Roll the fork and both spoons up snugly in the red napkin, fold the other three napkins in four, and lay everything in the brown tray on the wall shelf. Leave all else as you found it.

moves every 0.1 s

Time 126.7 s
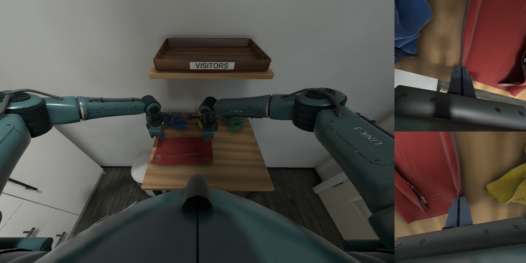C548 R510630350501599511502489599002e569549306 L455629351500599511498511401002e403546299 E500548

R500483493511500500500 L501479493512500500500
R499483491511500500500 L500480490511500500500
R500483489510500500500 L499480487510500500500
R500484488509500500500 L500480485509500500500e485487490
R500485488507500500500 L500482483507500500500
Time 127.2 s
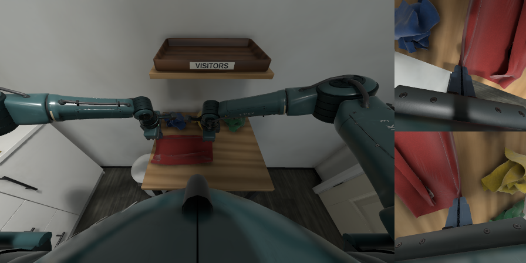C548 R510621345500595530502470595002e576541305 L455618346501595530498530405002e394539294 E500548

R500488486504500500500 L500484482504500500500
R500490483502500500500 L500487478
R500492480 L500488475
R500492478 L500489471
R500493477e502493499 L500491471
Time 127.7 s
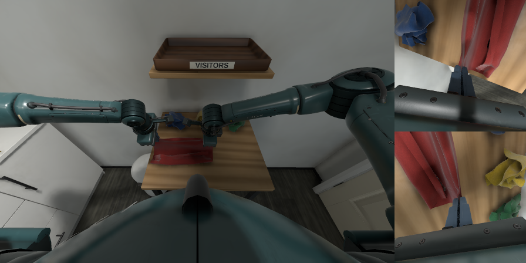C548 R510615335500594534501466594002e579538304 L455611334501594534498534406002e388536289 E500548

R500495479e502494499 L500493474
R500497483e501496500 L500495479e496496495
R500499491 L500497488
hold
hold
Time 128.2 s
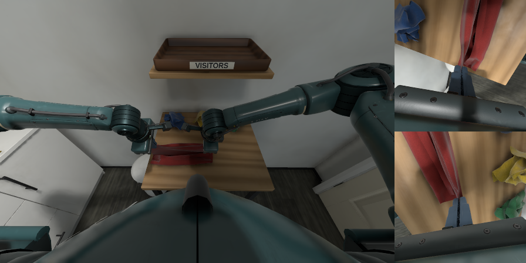C548 R510614328501594534501466594002e579536304 L455608325501594534498534406002e385534286 E500548

R500500500
hold
hold
hold
R500498495 L500501494
R500497490 L500501488
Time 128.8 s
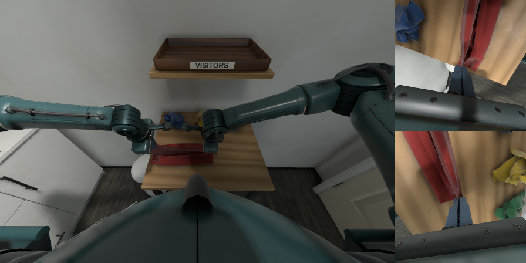C548 R510614328501594534501466594002e580536304 L455608324501594534498534406002e385535286 E500548

R500497487499500500500 L500501484499500500500
R500498487498500500500 L500502483498500500500
R500500487498500500500 L500504484498499500500
R500502487498500500500 L500505485498500500500
R500506488498500500500 L500507486498500500500
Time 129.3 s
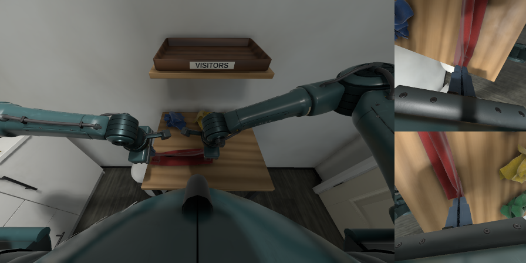C548 R510613321500595532501468595002e580536304 L455610316501595531499531405002e384536285 E500548

R500508489497500500500 L500509487497500500500
R499509489497500500500 L500511488497500500500
R499509489497500500500 L500511488497500500500
R500510490498500500500 L500511489497500500500
R500511491498500500500 L500512490497500500500
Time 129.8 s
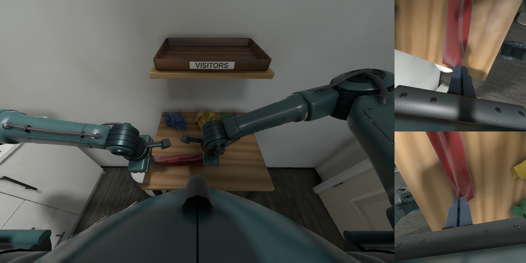C548 R510618315500596527501473596002e580539304 L455615309500596527499527404002e384539285 E500548

R500512491497500500500 L500513490498500500500
R500512492497500500500 L500514491498500500500
R500512493498500500500 L500514492498500500500e503503503
R500512494498500500500 L500513495498500500500e504504503
R500513496 L500513497498500500500
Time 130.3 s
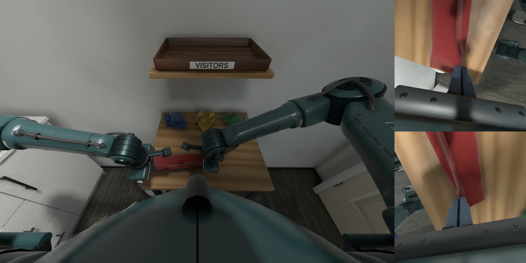C548 R510624311500597523501477597002e579543304 L455622305500597523499523403002e384542286 E500548

R500512497499500500500 L499514499
R500512498499500500500 L499514500499500500500
R500511498 L500512499
R500510499 L500510500
R500507499 L500508500
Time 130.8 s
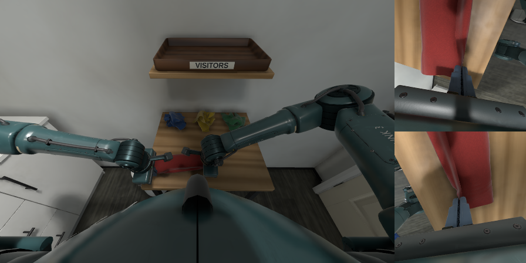C548 R510630310501598521501479598002e578547304 L455629305500598521499521402002e385546286 E500548

R500504499499500500500 L500505500499500500500
hold
hold
hold
R500502500 L500503499
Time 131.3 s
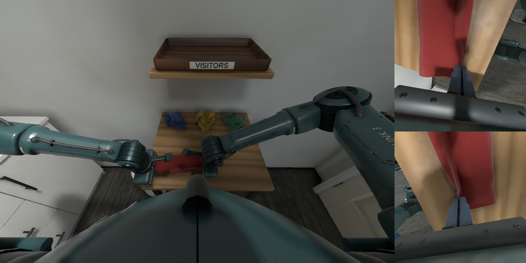C548 R510631310500598520501480598002e578548304 L455630305500598520499520402002e386546286 E500548

R500504500500500500510 L500505499500500500510
R500503499500500500506 L500505498500500500506
R500501498500500500508 L500502498500500500508
R500500497 L500501497
R500501497500500500510 L500500497500500500507
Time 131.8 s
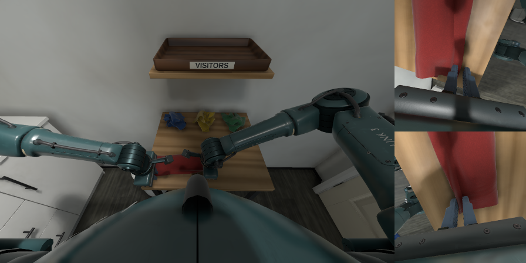C548 R510632309500598520502480598016e578548304 L455632304500598520499520402017e386547286 E500548

R500500497 L500500497
R500500498 L500500498
R500500499
hold
hold
R501493499500500500504e502491501 L501492500499500500506
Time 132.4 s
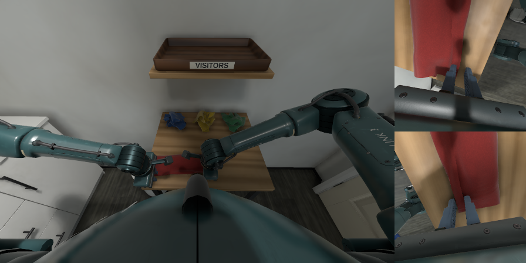C548 R510632308501598520502480598018e578549304 L455632303500598520499520402018e386547286 E500548

R503485498500500500507 L502485500499500500512
R505481498 L502481500498500500500
R507482498500500500503 L503483500497500500510
R510485499500501500500 L507486503497500500500
R515488500501503501500 L510490506497499500512
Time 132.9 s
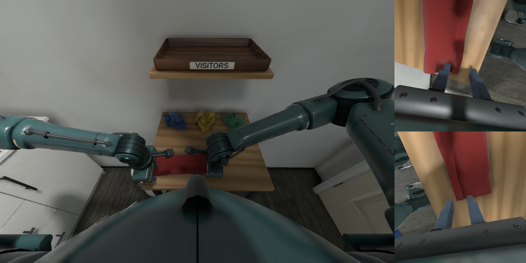C548 R514623307500598521503479598028e582542303 L457624304500599516499516401044e386543287 E500548

R522490501501506501500 L515492511496498500500
R528491501501508502505 L519493516496498500512
R533492502501510502500 L522494519496498500500e522494519
R536492502501511502500 L523495520495498500511
R537492501501511502500 L523496519495498500500
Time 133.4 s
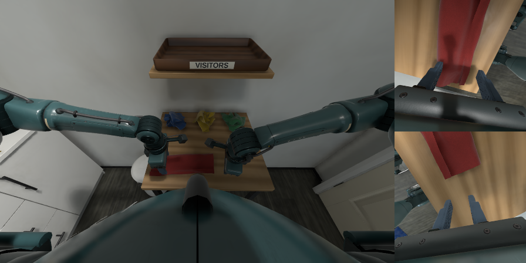C548 R530619308500597523519478596033e598539295 L468620312500600508503508400070e396541295 E500548

R536492502502511502504e536491474 L521498518496498499500
R538491503502512503500 L519502517496499499500
R539491503501513503500 L518505517496499500500
R537492503501512502500 L515506515497499500500
R531493502501510502500 L512505512498499500503
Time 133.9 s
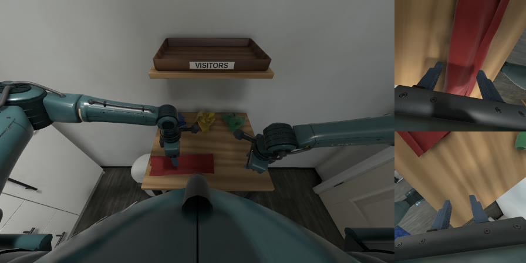C548 R549614309500597526540476588037e616536279 L477622321500600501505501400070e407543302 E500548

R518495501 L506504507
R507498501500502500503
hold
L500500500
hold
hold
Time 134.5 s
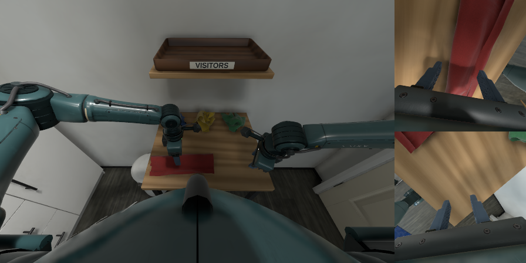C548 R552613309501597526543476587040e619536274 L478622322500600500505500400073e409544303 E500548

hold
L500505500500500500496
L500511499
L499515498500500500496
L499514499
L500512499
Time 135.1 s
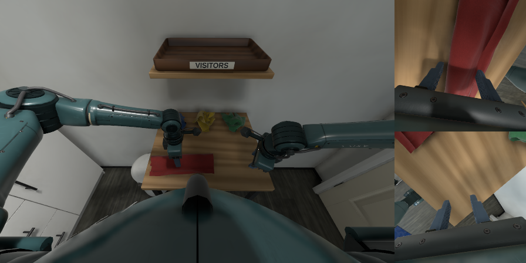C548 R552613309501597526543476587040e619536274 L478628321500600500505500400066e410547303 E500548

L501510500
L500508500
L500508500
L500507500
L500505500
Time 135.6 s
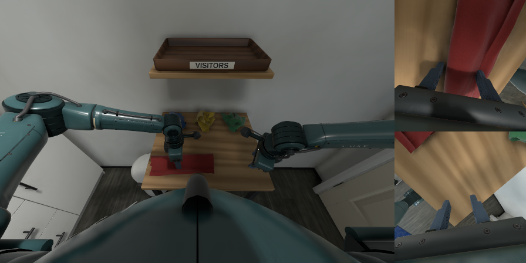C548 R552613309501597526543476587040e619536274 L478632321500600500505500400066e410549303 E500548

hold
hold
hold
L500500500500500500497
hold
L500500500500500500497
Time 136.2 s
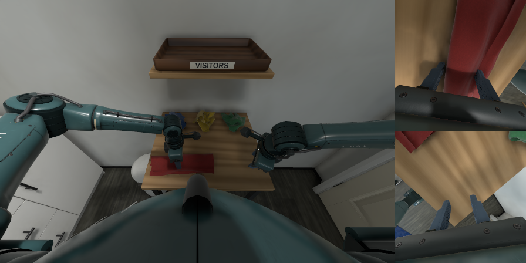C548 R552613309501597526543476587040e619536274 L478633321500600500505500400063e410550302 E500548

hold
L500500500500500500497
hold
L500500500500500500497
hold
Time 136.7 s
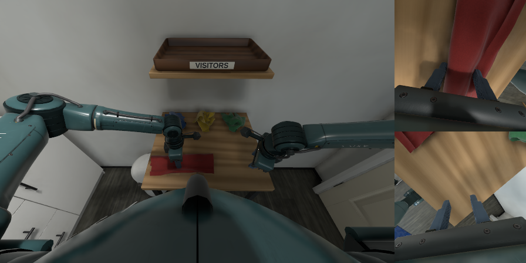C548 R552613309501597526543476587040e619536274 L478633321500600500505500400055e410550302 E500548

L500500500500500500497
hold
L500500500500500500497
hold
L500500500500500500497
